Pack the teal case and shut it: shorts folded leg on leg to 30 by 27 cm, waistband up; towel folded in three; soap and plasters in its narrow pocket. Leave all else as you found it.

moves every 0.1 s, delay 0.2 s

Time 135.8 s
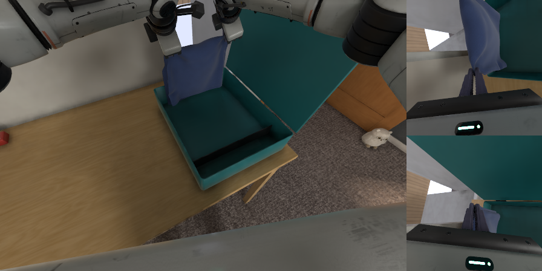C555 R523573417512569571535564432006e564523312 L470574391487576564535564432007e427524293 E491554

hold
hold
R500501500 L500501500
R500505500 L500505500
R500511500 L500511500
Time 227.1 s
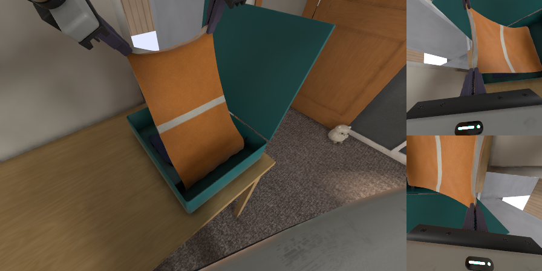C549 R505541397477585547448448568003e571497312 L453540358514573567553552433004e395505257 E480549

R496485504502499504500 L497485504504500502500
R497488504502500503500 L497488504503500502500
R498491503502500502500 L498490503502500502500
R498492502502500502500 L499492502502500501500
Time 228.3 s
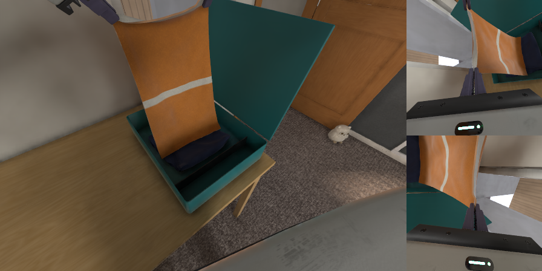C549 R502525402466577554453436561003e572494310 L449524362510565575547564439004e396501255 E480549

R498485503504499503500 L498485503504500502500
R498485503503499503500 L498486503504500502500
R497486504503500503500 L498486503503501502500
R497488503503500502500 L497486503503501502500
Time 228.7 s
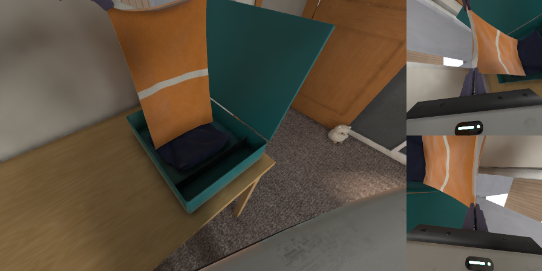C549 R500519403462573557455432558003e572494310 L448518363508561579545568442004e397499254 E480549

R498488503503500502500 L497487502503500501500
R498488503502500502500 L498488502503500501500
R498489502502499502500e498496498 L498489503503500502500
R498492502502499502500 L498492502
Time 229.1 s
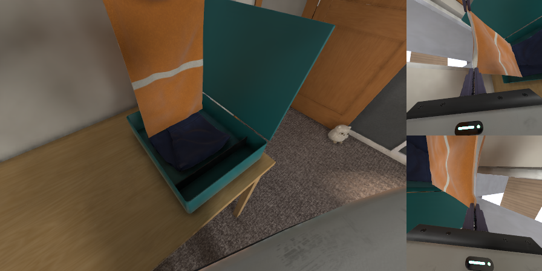C549 R500513404460569560458428555003e571493310 L447512364507558581543572445004e398497254 E480549

R499493501502500502500 L499494501502500501500
R500496501 L500496501
R500498500
hold
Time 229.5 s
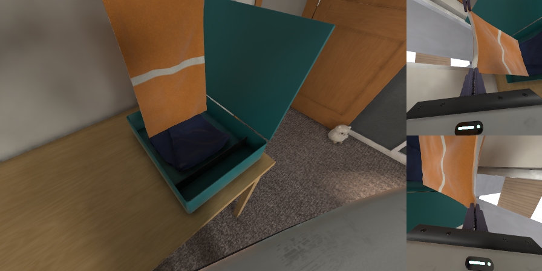C549 R499510405458567561459426553003e571492309 L447509365507555583541574447004e398497254 E480549

hold
hold
E501500
E513494
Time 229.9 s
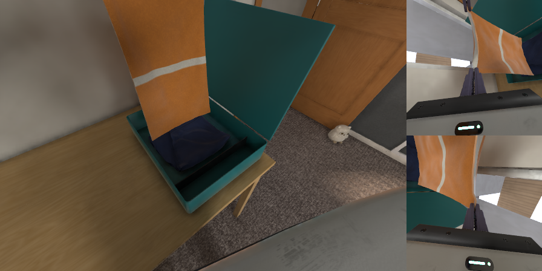C549 R499510405458567561459426553003e571492309 L447509365506555583541574447004e398497254 E480549

E529487
E537483
E529486
hold
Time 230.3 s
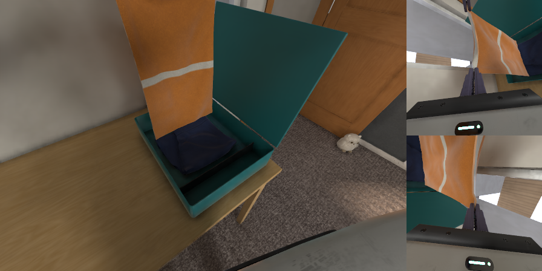C547 R511511404462567564463426556003e577493303 L456510368512555582538574445004e400497260 E484547

hold
hold
hold
hold
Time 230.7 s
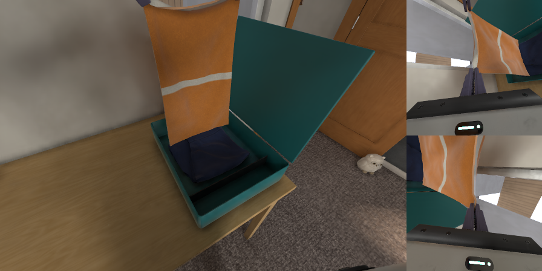C545 R525511402467567567468426558003e582493296 L467510371519555581533574442004e403498267 E488545

hold
hold
hold
hold
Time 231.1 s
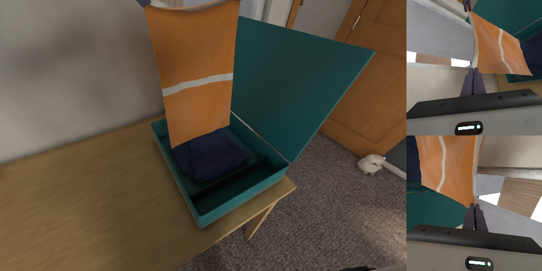C545 R525511402467567567468426558003e582493296 L467510371519555581533574442004e403498268 E489545

hold
hold
hold
hold
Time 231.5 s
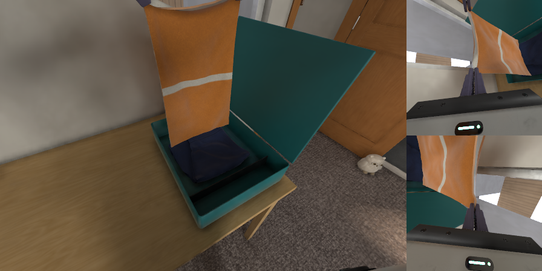C545 R525511402467567567468426558003e582493296 L467510371519555581533574442004e403498268 E489545

hold
hold
hold
hold
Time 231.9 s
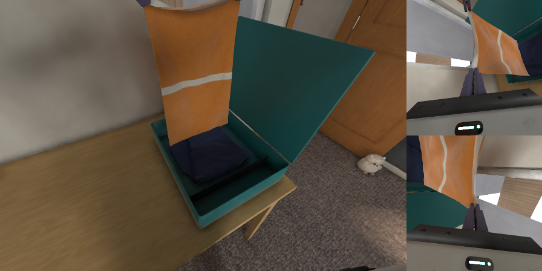C545 R525511402467567567468426558003e582493296 L467510371519555581533574442004e403498268 E489545

hold
hold
hold
hold
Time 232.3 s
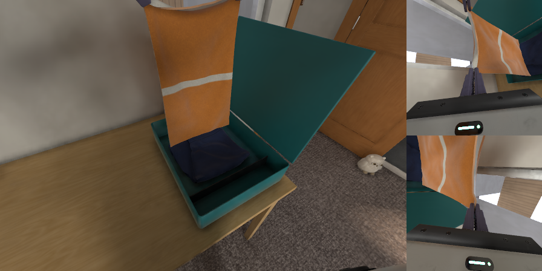C545 R525511402467567567468426558003e582493296 L467510371519555581533574442004e403498268 E489545

hold
hold
hold
hold
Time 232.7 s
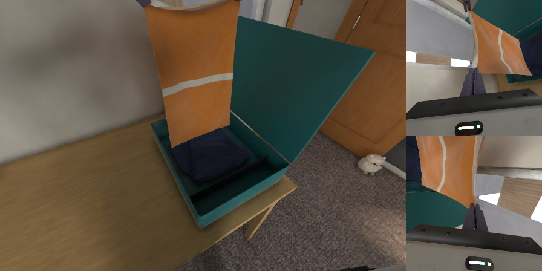C545 R525511402467567567468426558003e582493296 L467510371519555581533574442004e403498268 E489545

hold
hold
hold
hold
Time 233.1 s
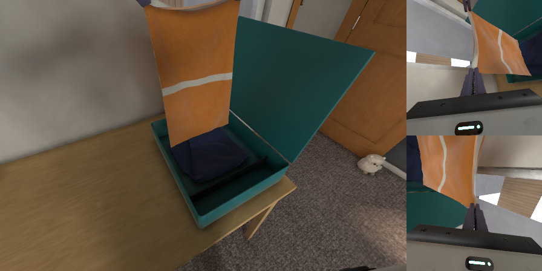C545 R525511402467567567468426558003e582493296 L467510371519555581533574442004e403498268 E489545

hold
hold
hold
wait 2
R500505500 L500505500499500500500
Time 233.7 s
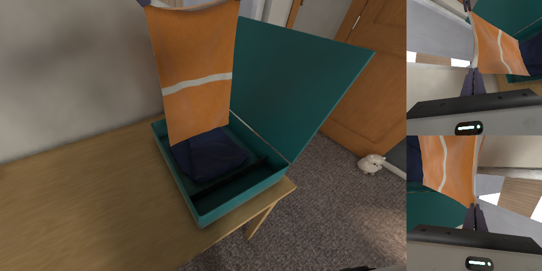C545 R525511402467567567468426558003e582493296 L467510371519555581533574442004e403498268 E489545

R500510500499500499500 L500511500
R500514501498500498500 L500515500498500499500
R500516501498501498500 L499517500
R500517500498501498500 L500517500497500499500e498503501
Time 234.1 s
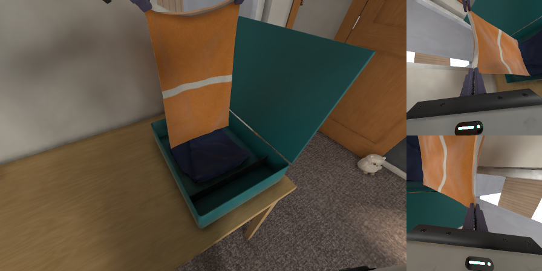C545 R525514402468568566467427559003e583494297 L467514371519556581533573441004e402499268 E489545

R501517499497501498500 L501517499496499499500e500502501
R502517497496501497500 L502516497495499498500e501503502
R503516493495500496500 L504517493494499498500
R507514487494500496500 L507515487493499497500
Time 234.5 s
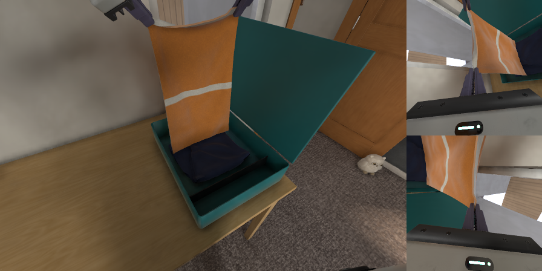C545 R525522402471572564466430563003e582496298 L467521370519560578535570438004e401501268 E489545

R511513481493501496500e506495495 L511513481493500497500
R512511479493501495500e507494494 L512511479493500497500
R511511480493500495500e506496495 L511511480492500497500
R510511482493500496500 L510511482493500496500
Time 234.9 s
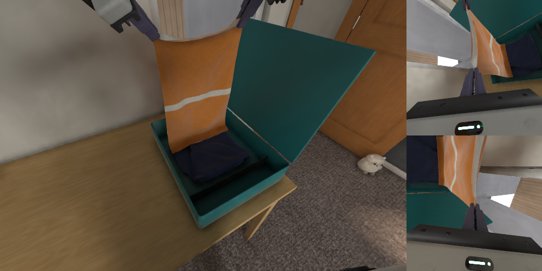C545 R529528396476579557462438569003e584495297 L471527364522566572539561431004e401502269 E489545

R510510482494501496500 L510510483494500496500
R510508483495501496500 L509508483494500497500
R509507484495500497500 L509507483494500498500
R508507485495500497500 L509507485495500498500
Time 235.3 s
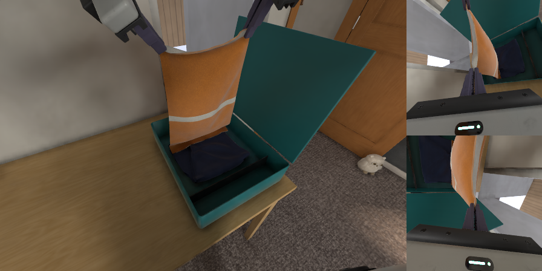C545 R533533387482585550459447574003e587494295 L476532356525572565542552426004e401502268 E489545

R507506486495500497500 L508506487496500498500
R506504489496500498500 L506504489497501498500
R505503491498500498500 L504503491497500498500e499498498
R503502495499500499500 L503502495
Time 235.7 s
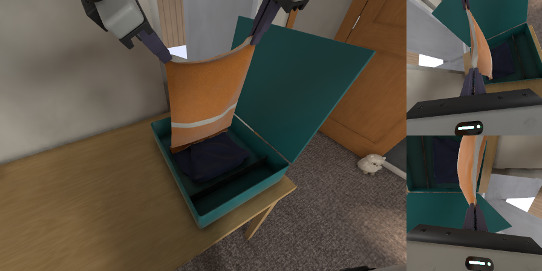C545 R536535381486589544457454578003e590494293 L479535349527575560543546422004e400502269 E489545

R502500498
R500500500499500500500 L500500500
hold
hold
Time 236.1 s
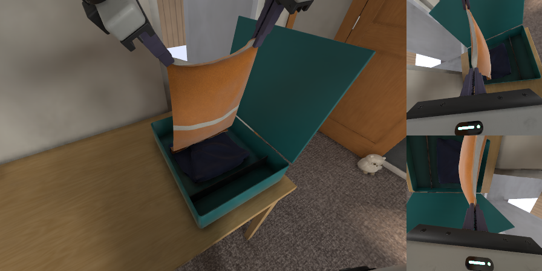C545 R538536379486589543457456579003e591494292 L480535348528576558544544422004e400502268 E489545

hold
hold
hold
hold
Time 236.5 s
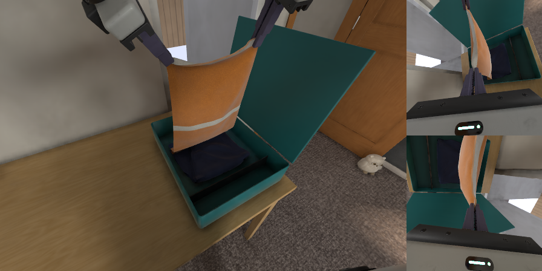C545 R538536379487590542457456579003e591494293 L480535348528576558544544422004e400502268 E489545

hold
hold
hold
hold
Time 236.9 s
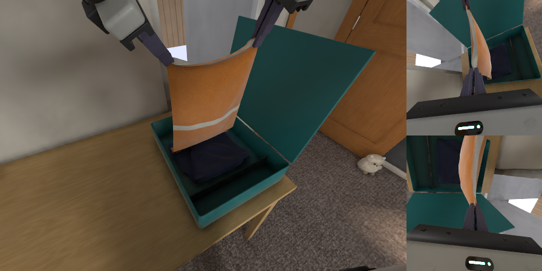C545 R537536379487590542457456579003e591494293 L480535348528576558544544422004e400502268 E489545

hold
hold
hold
hold
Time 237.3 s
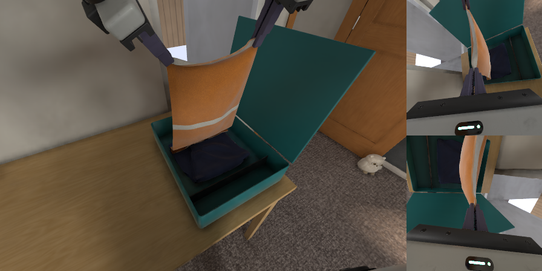C545 R538536379487590542457456579003e591494293 L480535348528576558544544422004e400502268 E489545

hold
hold
hold
hold
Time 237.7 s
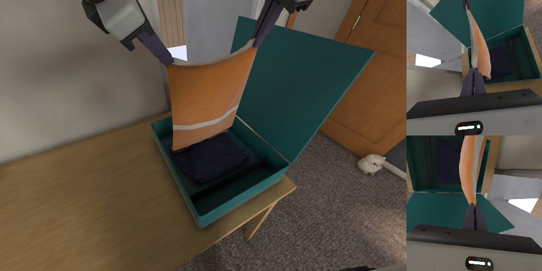C545 R538536379487590542457456579003e591494293 L480535348528576558544544422004e400502268 E489545

hold
R501499498 L501499498
R503498496 L503499496
R504498494500500499500 L504498494
R504498493e503495495 L504497493499500500500
R504498492499501499500 L504497493
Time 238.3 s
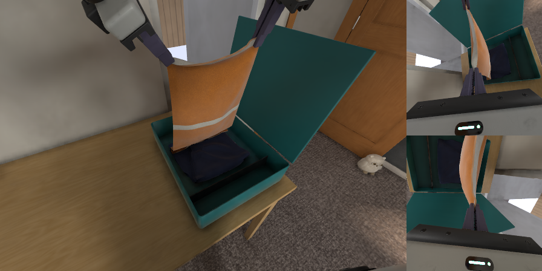C545 R538536379487590542457456579003e592494292 L481535347528576558544544422004e400501268 E489545

R505497491 L505497492498500500500
R506497491499500499500 L505497491
R506497492 L506497491499499500500
R505497492499500499500 L506497491499499501500
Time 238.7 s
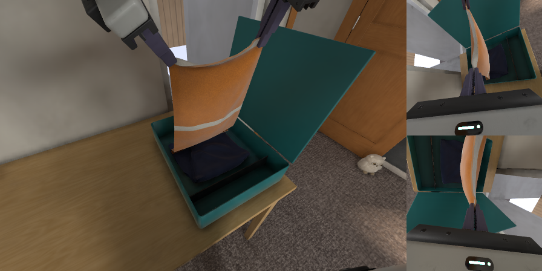C545 R540535375488590542457457579003e594492290 L483534344528577557544542421004e401500268 E489545

R505497491 L505497491
R505497492 L504497492499500500500
R504497493499500499500 L504497494
R503498494 L504498495499500500500
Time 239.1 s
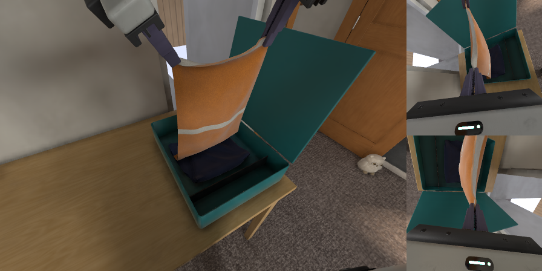C545 R542533371489590541456458580003e596492288 L485533340527578556544542421004e403498267 E489545

R502499496 L503499496
R502499498 L501499497499500500500
hold
hold
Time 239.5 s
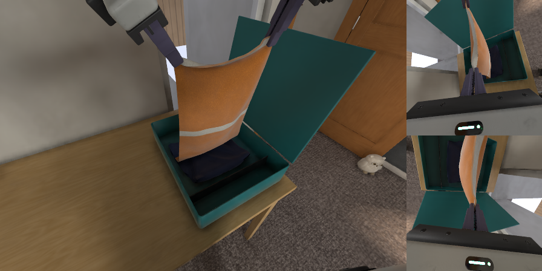C545 R544532369490591541456459580003e598491286 L487532337527579556545541420004e403497267 E489545

hold
hold
hold
hold
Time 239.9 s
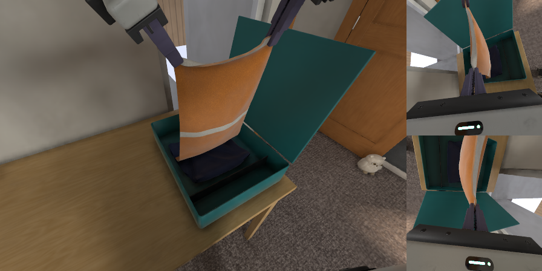C545 R544532369490591540456459580003e598491286 L487532337527579555545540420004e403497267 E489545

hold
hold
hold
hold
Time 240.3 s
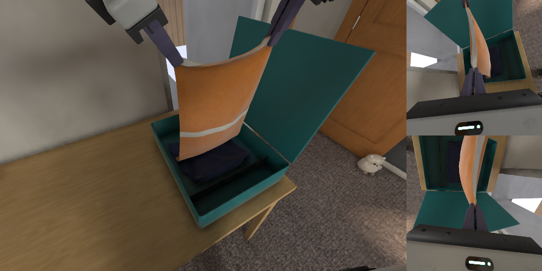C545 R544532369490591540456459580003e598491286 L487532337527579555545540420004e403497267 E489545

hold
hold
hold
hold
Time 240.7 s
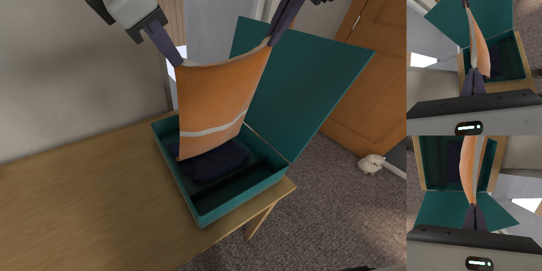C545 R544532369490591540456459580003e598491286 L487532337527579555545540420004e403497267 E489545

hold
hold
hold
R501502498 L501502499
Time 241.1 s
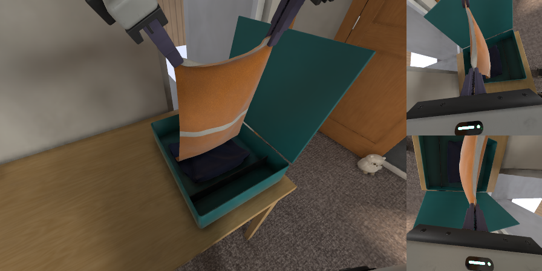C545 R544532369490591540456459580003e598492286 L487532337527579555545540420004e403497267 E489545

R501505497500500499500 L502505498
R502507497 L502508497
R502508497500501499500 L501509497499499501500
R502508497500501499500 L501509497e501498500
R502509497 L502510496e501498499
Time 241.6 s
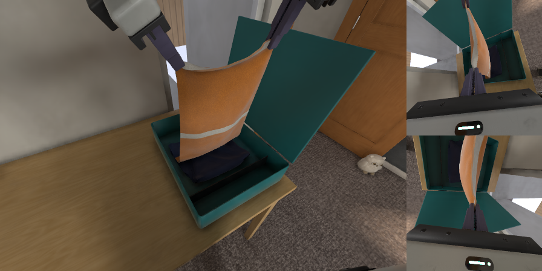C545 R544534368490591541456460580003e599492286 L487534336527579555545540420004e403498268 E489545

R502510496500500499500e503500497 L502510496499500500500
R502511496500500498500 L502511496498500500500
R501511497500501498500 L502513496
R501512498 L502514497499499501500
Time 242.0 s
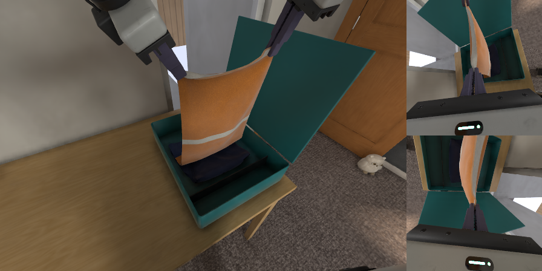C545 R545538366492591541456460580003e601493285 L488538335526580554545540420004e403497268 E489545

R501513498499500498500 L501514498498499501500
R502514498499501498500 L502514497
R501514498500501498500 L501515498499500500500
R501514499500500498500 L500515499499500500500
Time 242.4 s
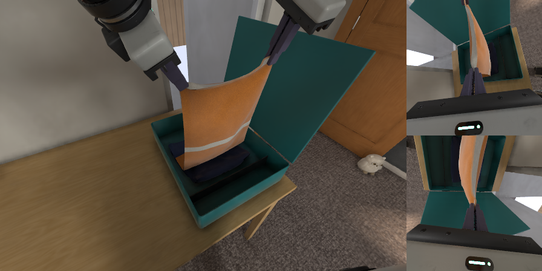C545 R546544365495591541455461581003e602494285 L489544333524581553545538420004e404499269 E489545

R500515500500500498500 L500516499498499501500
R499515501500501498500e497499502 L500517500498499501500
R499516501500501498500 L500518500498500500500
R499515502500501498500 L500517500498500500500
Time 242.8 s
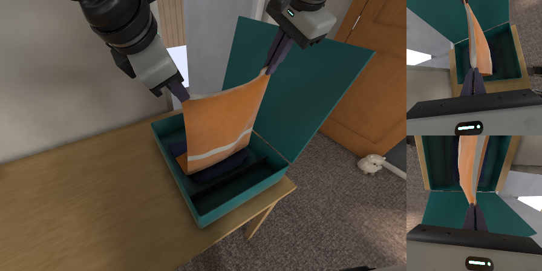C545 R546550365498591541455463581003e602495286 L489551333523583551546537419004e404501270 E489545

R499516502499501497500e497507508 L499517502
R499517502e498510509 L499517502498499500500
R498516503500500498500e497508508 L499517502498499500500
R498514504500501498500 L498516503498500501500
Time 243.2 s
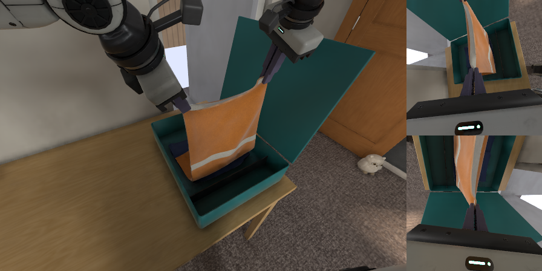C545 R546557366502592540455465582003e601497288 L489559333523584549546535418004e404505272 E489545

R497514505500501498500 L497514505
R496514507500500498500 L496513508499499501500e500504502
R495513509500500498500 L495513509499499501500e502503502
R495513510 L495512509499500501500
